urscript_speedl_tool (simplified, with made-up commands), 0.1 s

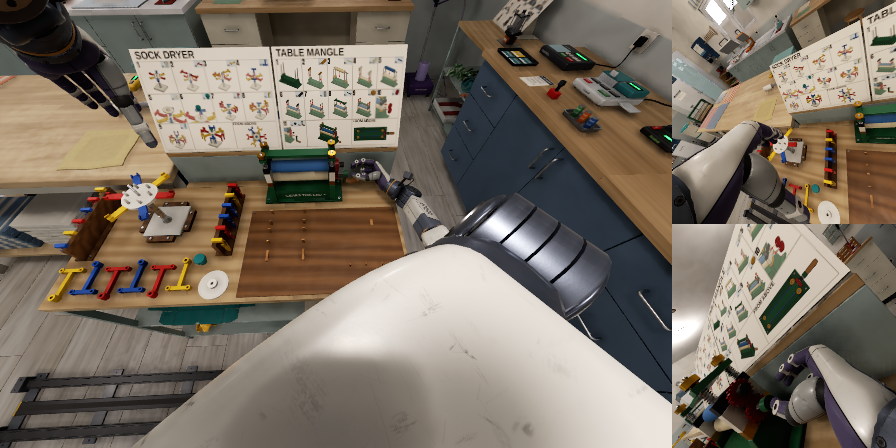R 69 596 623, -100 1 5, 5 -12 99, 24, tips 15 27 124, 24 66 125, 6 66 125, -10 40 66, -22 39 59. L -317 214 334, 0 100 0, 63 0 -78, 96, tips 15 12 123, 21 -106 124, 4 -106 125, -13 -107 122, -28 -104 102. Base. Head -39 57. Camera 691, 0 84 54, 100 0 0

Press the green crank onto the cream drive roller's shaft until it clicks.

right: speedl(in_tool([0.000, -0.001, 0.053, -0.04, -0.01, 0.00]), a=5)
right: rq_move(239)
right: set_thumb([0.000, 0.012, -0.001])
right: set_index([0.000, -0.010, -0.001])
right: set_middle([0.000, -0.009, -0.001])
right: set_ring([0.000, 0.000, 0.000])
right: set_little([0.000, 0.000, 0.000])
left: speedl(in_tool([0.000, 0.000, 0.000, 0.00, 0.00, 0.00]), a=5)
left: rq_move(0)
left: set_thumb([0.000, 0.000, 0.000])
left: set_index([0.000, 0.000, 0.000])
left: set_middle([0.000, 0.000, 0.000])
left: set_ring([0.000, 0.000, 0.000])
left: set_little([0.000, 0.000, 0.000])
set_base([0.000, 0.000, 0.00])
set_head([0.00, 0.00])
